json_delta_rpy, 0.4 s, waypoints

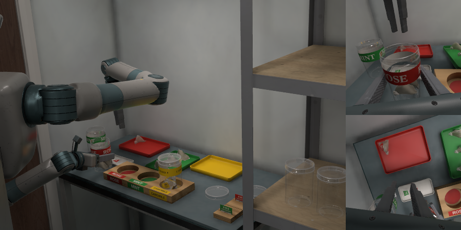R 708 -260 161, 7 -4 -100, -86 -51 -4, 37. L 575 -208 71, 90 -34 -27, -35 -94 0, 79. Base. Camera -1295 -773 871, 94 13 -32, 12 -99 -6

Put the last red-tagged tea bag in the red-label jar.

{"right": {"position": {"x": 132.7, "y": -47.0, "z": -82.8}, "rotation": {"roll": -4.1, "pitch": -5.3, "yaw": 30.8}}, "left": {"position": {"x": 0.3, "y": 0.1, "z": -0.5}, "rotation": {"roll": 0.0, "pitch": -0.1, "yaw": -0.1}, "grip": 0.51}}
